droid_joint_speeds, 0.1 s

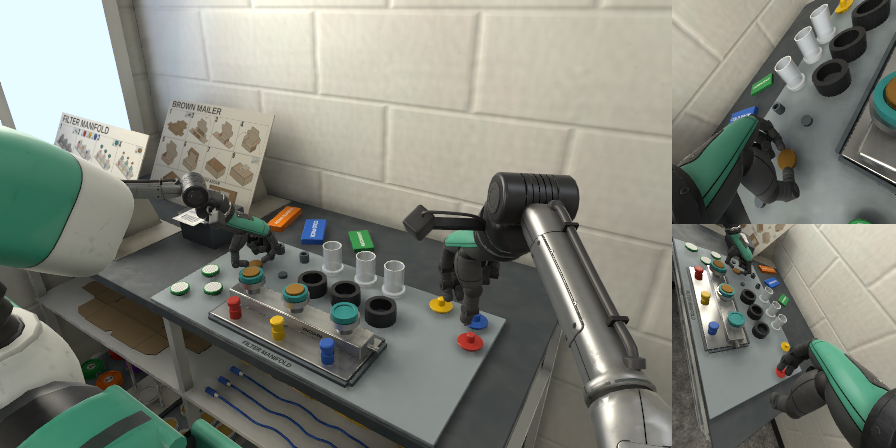R joints 132 74 -103 108 109 -68 -7, 493 -259 186, 1 0 -100, 75 66 0, 34, tips 15 22 124, 24 71 126, 6 72 125, -10 40 66, -22 39 60. L joints 112 59 -111 94 91 -43 8, 598 241 17, 0 0 -100, -88 47 0, 17, tips 17 -21 107, 18 -62 109, 7 -43 71, -9 -40 63, -21 -39 58. Torso joints 218. Base. Camera -7 -434 564, 71 54 -45, 59 -81 -2

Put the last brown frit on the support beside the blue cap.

[0.00, 0.01, 0.00, 0.01, 0.00, 0.00, 0.00, 0.65, 0.000, 0.000, 0.000, 0.000, 0.000, 0.000, 0.000, 0.000, 0.000, 0.000, 0.000, 0.000, 0.000, 0.000, 0.000, 0.14, 0.02, 0.10, 0.12, 0.00, -0.21, 0.11, 0.98, 0.000, 0.000, 0.000, 0.000, 0.000, 0.000, 0.000, 0.000, 0.000, 0.000, 0.000, 0.000, 0.000, 0.000, 0.000, 0.000, 0.000, 0.000, 0.00]
